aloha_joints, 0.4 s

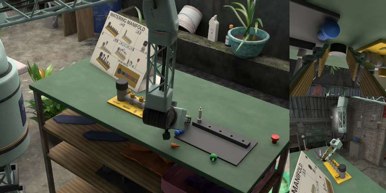R joints 31 67 114 99 56 -2, 760 -111 29, 51 65 -56, -78 62 0, 47. Torso joints 255. Base. Camera 217 -1399 976, 25 82 -52, 96 -29 1
[0.535, 1.176, 1.997, 1.727, 0.976, -0.040, 0.27, 0.255, 0.000, 0.000, 0.000]

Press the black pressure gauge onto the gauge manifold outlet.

[0.534, 1.176, 2.001, 1.739, 0.977, -0.045, 0.02, 0.255, 0.000, 0.000, 0.000]
